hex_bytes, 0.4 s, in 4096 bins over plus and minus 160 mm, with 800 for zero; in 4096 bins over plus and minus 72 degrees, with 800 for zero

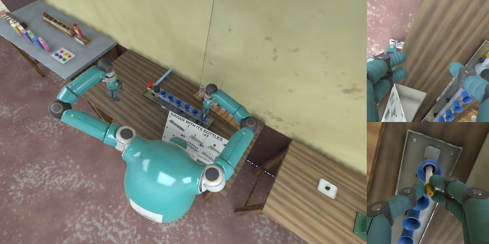R 182 1050 668, -1 100 0, -25 0 -97, 6, tips 0 -12 146, 12 10 147, -12 11 147. L -381 905 693, 0 100 0, 18 0 98, 56, tips 0 37 145, 12 -36 147, -12 -36 147. Base. Camera 1219, 2 88 48, 100 -3 0

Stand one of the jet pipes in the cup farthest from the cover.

7FC80083B800800800E8E8007AF80C80084680A80083A7FF8008008008008008008E0800800800800800800800800800800800800
